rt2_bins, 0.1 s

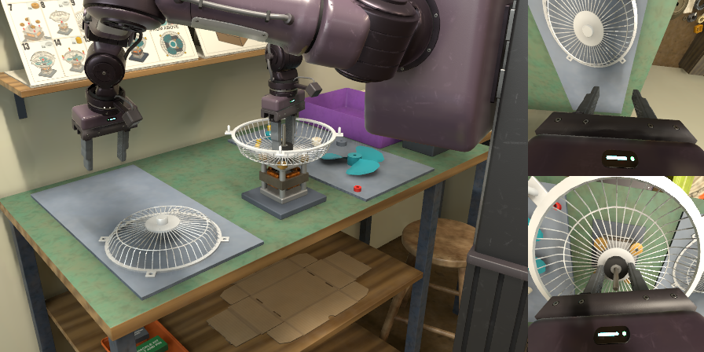R 432 -111 151, 0 0 -100, 4 100 0, 42. L 609 259 197, 29 -7 -96, 23 97 0, 60. Base. Camera -218 866 589, 54 -74 -41, -81 -58 -1

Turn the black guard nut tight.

0 128 128 128 128 128 128 122 128 128 128 128 128 128 116 128 128 128
